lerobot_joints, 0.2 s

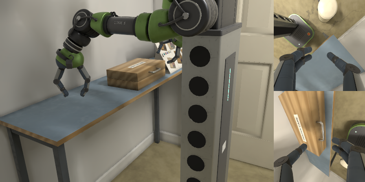R joints 90 -23 108 77 -99 93, 266 -391 159, 58 23 -78, -80 0 -60, 66, tips 0 -42 146, 12 41 147, -12 42 146. L joints 3 -40 132 -26 -61 -137, 268 273 163, 1 0 -100, 76 65 0, 40, tips 0 29 146, 12 -28 147, -12 -27 147. Torso joints 780. Base. Camera -374 834 443, 53 -78 -33, -83 -55 -4
{"right_j1.pos": 90.4, "right_j2.pos": -23.5, "right_j3.pos": 107.6, "right_j4.pos": 76.6, "right_j5.pos": -99.1, "right_j6.pos": 92.7, "right_grip.pos": 53, "right_thumb_x.pos": 0.0, "right_thumb_y.pos": -42.0, "right_thumb_z.pos": 145.6, "right_index_x.pos": 11.5, "right_index_y.pos": 41.0, "right_index_z.pos": 146.6, "right_middle_x.pos": -11.5, "right_middle_y.pos": 41.7, "right_middle_z.pos": 146.4, "left_j1.pos": 3.3, "left_j2.pos": -39.7, "left_j3.pos": 132.2, "left_j4.pos": -25.9, "left_j5.pos": -61.0, "left_j6.pos": -136.6, "left_grip.pos": 31, "left_thumb_x.pos": 0.0, "left_thumb_y.pos": 29.1, "left_thumb_z.pos": 145.7, "left_index_x.pos": 11.5, "left_index_y.pos": -27.7, "left_index_z.pos": 147.1, "left_middle_x.pos": -11.5, "left_middle_y.pos": -27.3, "left_middle_z.pos": 147.2, "t1.pos": 779.9, "forward.pos": 0.0, "left.pos": 0.0, "turn_left.pos": 0.0}

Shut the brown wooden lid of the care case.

{"right_j1.pos": 93.6, "right_j2.pos": -22.7, "right_j3.pos": 106.1, "right_j4.pos": 77.0, "right_j5.pos": -102.8, "right_j6.pos": 91.6, "right_grip.pos": 53, "right_thumb_x.pos": 0.0, "right_thumb_y.pos": -41.5, "right_thumb_z.pos": 145.1, "right_index_x.pos": 11.5, "right_index_y.pos": 41.0, "right_index_z.pos": 146.1, "right_middle_x.pos": -11.5, "right_middle_y.pos": 41.4, "right_middle_z.pos": 146.3, "left_j1.pos": 3.3, "left_j2.pos": -39.7, "left_j3.pos": 132.1, "left_j4.pos": -25.9, "left_j5.pos": -61.0, "left_j6.pos": -136.6, "left_grip.pos": 31, "left_thumb_x.pos": 0.0, "left_thumb_y.pos": 28.5, "left_thumb_z.pos": 145.7, "left_index_x.pos": 11.5, "left_index_y.pos": -28.3, "left_index_z.pos": 147.1, "left_middle_x.pos": -11.5, "left_middle_y.pos": -27.4, "left_middle_z.pos": 147.2, "t1.pos": 779.9, "forward.pos": 0.1, "left.pos": 0.0, "turn_left.pos": 0.0}
